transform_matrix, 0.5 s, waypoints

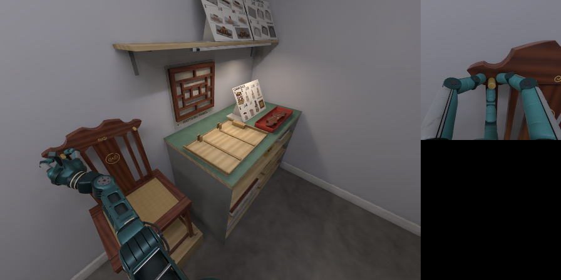R -307 690 222, -42 91 2, 78 37 -51, 24, tips 0 -20 152, 18 11 152, -17 10 152. Base. Head 67 36. Camera 64 81 607, 32 74 -59, 92 -39 0
matrix: 0.465 0.779 -0.421 -0.307 0.197 0.372 0.907 0.690 0.863 -0.505 0.019 0.222; gripper: 0.024; thumb: 0.000 -0.020 0.152; index: 0.018 0.011 0.152; middle: -0.017 0.010 0.152
base: 0.000 0.000 0.000
head: 1.168 0.628

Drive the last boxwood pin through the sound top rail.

matrix: 0.465 0.779 -0.421 -0.277 0.197 0.372 0.907 0.627 0.863 -0.505 0.019 0.230; gripper: 0.060; thumb: 0.000 -0.038 0.152; index: 0.033 0.020 0.152; middle: -0.033 0.019 0.152
head: 1.166 0.628
